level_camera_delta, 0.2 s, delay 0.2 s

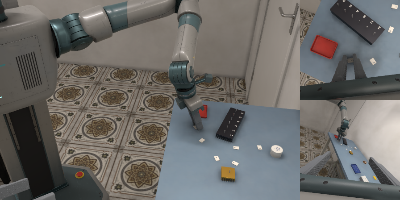R -237 528 414, 74 23 63, 66 -43 -62, 128. L 178 777 924, 31 94 11, 34 0 -94, 19. Camera 792, 0 58 81, 100 0 0

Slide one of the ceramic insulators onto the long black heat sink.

R500500500500500500500 L524460484500493500481
